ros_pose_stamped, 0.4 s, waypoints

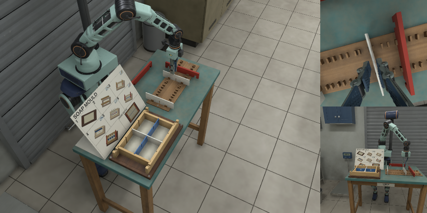R 375 355 95, -1 1 -100, -15 99 1, 17. Base. Camera 1171 -824 1395, -40 52 -76, 80 60 -1
pose: {position: {x: 0.3747, y: 0.3553, z: 0.0949}, orientation: {x: 0.075, y: -0.997, z: -0.003, w: 0.006}}
gripper: {position: 0.0170}
base: {forward: 0.0000, left: 0.0000, turn_left: 0.000}

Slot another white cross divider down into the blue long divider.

pose: {position: {x: 0.3717, y: 0.3545, z: 0.0582}, orientation: {x: 0.075, y: -0.997, z: 0.000, w: 0.003}}
base: {forward: 0.0000, left: 0.0002, turn_left: 0.000}
